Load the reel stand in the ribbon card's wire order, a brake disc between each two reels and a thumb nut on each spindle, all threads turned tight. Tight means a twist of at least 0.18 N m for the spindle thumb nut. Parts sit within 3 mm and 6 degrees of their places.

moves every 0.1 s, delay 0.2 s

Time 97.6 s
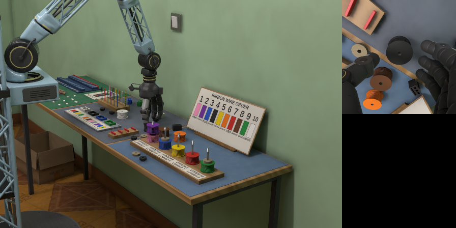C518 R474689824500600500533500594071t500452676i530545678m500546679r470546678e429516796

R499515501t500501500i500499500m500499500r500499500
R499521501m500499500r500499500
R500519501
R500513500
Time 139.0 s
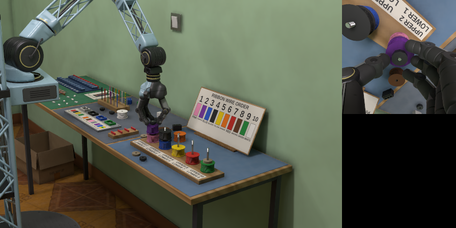C518 R479676778500600500404500529040t500470675i530521676m500534678r470521676e420526836

R500498500500452499500i500503501m500494500r500503501
R500498499500452500500
R500499499500452500500m500495500
R500499499500467500500
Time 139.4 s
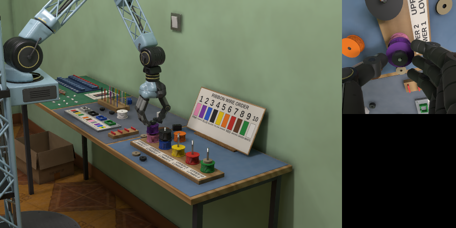C518 R479676778500600500408500461042t500468676i530528678m500534678r470528678e420520826

R499499500500486500500
R500500501
hold
hold
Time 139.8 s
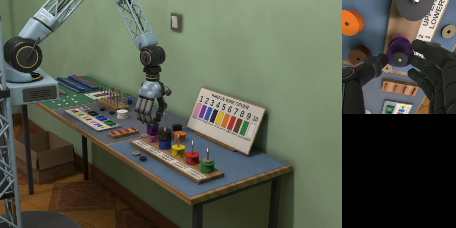C518 R479676778500600500430500428038t500468676i530529678m500530678r470529678e420516819

hold
R499501501t500503500i500497500m500497500r500497500
R499502501500501500500t500507500i500494500m500494500r500493500
Rt500510500i500491500m500490500r500490500
Rt500511500i500489500m500489500r500489500
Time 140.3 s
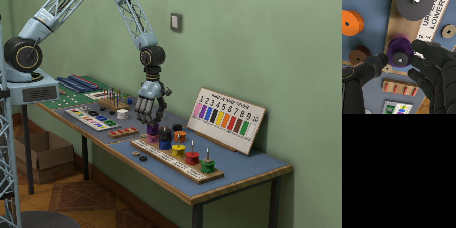C518 R479676778500600500430500429037t500469676i530529678m500529678r470529678e420516819

Rt500502499i500500499m500499500r500500499
Rt500509495i500498498m500495497r500498498
Rt500520490i500494496m500489495r500494496
R501501501500503500500t500526487i500489496m500484494r500489495
